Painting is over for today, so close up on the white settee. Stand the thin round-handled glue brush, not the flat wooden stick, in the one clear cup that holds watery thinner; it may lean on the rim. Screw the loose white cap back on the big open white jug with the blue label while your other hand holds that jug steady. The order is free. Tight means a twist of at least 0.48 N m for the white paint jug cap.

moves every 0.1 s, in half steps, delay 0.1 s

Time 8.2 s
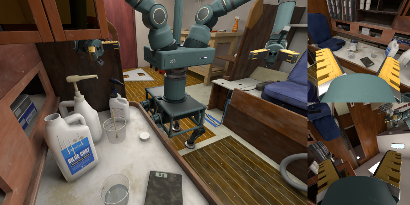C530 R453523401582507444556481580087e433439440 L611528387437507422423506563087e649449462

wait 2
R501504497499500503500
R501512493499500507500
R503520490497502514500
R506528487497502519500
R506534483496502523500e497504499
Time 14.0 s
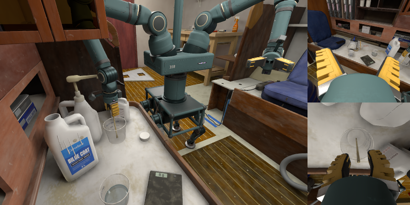C530 R445600405494600504435493575042e422475432 L611536387437507422423506563087e649457462

R500526500e496526495
R500512500
R500504500
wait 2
R500500500500500500460
R500500500500500500460
R500500500500500500460
hold
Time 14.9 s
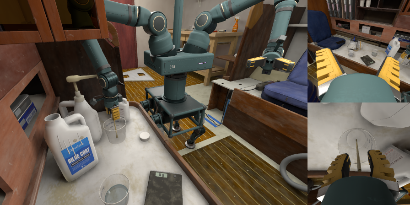C530 R445604405494600504435493575042e421481431 L611536387437507422423506563087e649457462

hold
R500500500500500500472
hold
hold
R500494500
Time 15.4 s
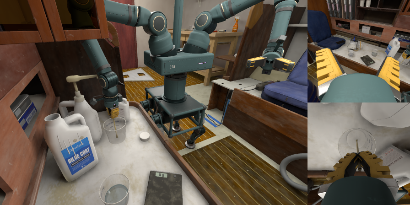C530 R445604405494600504435493575000e421481431 L611536387437507422423506563087e649457462

R501484502497500499500
R502466506494498500500
R503444514490496502500
R504428522486492503500e501432545
R506414530481490506500e501422566
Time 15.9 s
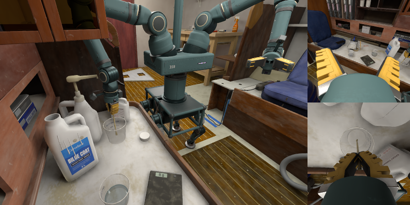C530 R445597406493600499434496575000e422473434 L611536387437507422423506563087e649457462

R509414527477490507500e505424571
R515422516475488508500 L500500500
R520440490475486508500
R525464460479486506500
R531486432481488507500e493522481
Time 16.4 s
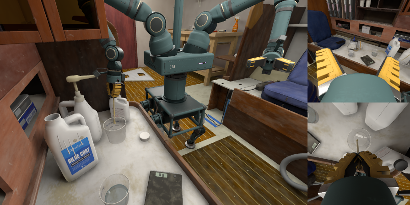C530 R448577411488597480427505568000e424456450 L611536387437507422423506563087e649457462

R537500414481488507500e489546461
R537506405482488509500e494554447
R537510405484488509500e500554442
R537514403484488509500e502558441
R534518409486490508500e507558441
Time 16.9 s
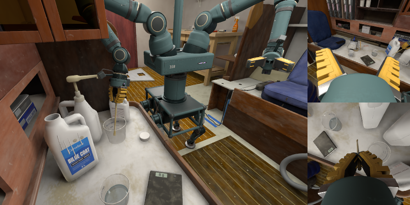C530 R458576387485591461418510556000e423466439 L611536387437507422423506563087e649457462

R535526410487490510500e511562437
R533534411487490510500e518566437
R531536412488490509500e520566442
R529536422490490508500e521562451
R524530432490492508500
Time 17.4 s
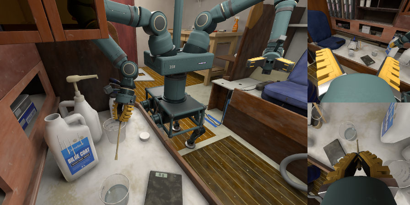C530 R467583362482584449412509547000e426483422 L611536387437507422423506563087e649457462

R517522450493494505500
R510514472496496501500
R504506490498498501500
hold
hold
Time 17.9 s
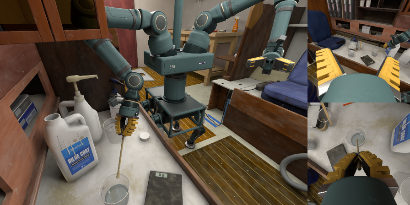C530 R472589351481580444410508542000e431492414 L611536387437507422423506563087e649457462

R500500500
R499506498
R500516494498500501500
R497530488496500501500
R496546480494500500500e500552496
R495556476492500501500e503566497
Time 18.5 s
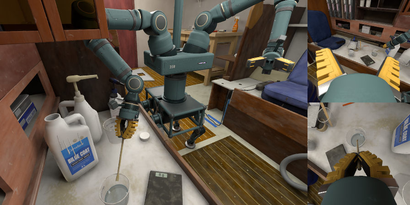C530 R471592350481579443409508542000e431495413 L611536387437507422423506563087e649457462

R494562474492500501500e506570498
R495558476492498501500
R496556480492498501500
R496546484492500501500
R497538488492500501500
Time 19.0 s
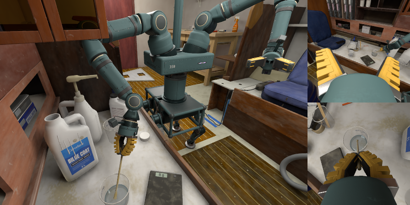C530 R470606343480575437409510541000e433512412 L611536387437507422423506563087e649457462

R496528491494500500500
R498518494496500500500
R499512498
hold
hold
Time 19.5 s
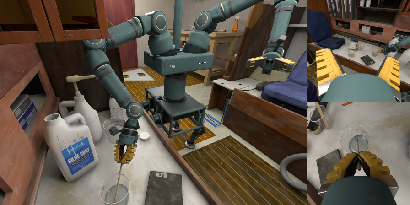C530 R469615341480572433409512540000e435520413 L611536387437507422423506563087e649457462

hold
R500500500500500500540
R499500498500500500540
R500500500500500500540
R500500500500500500540e499506503
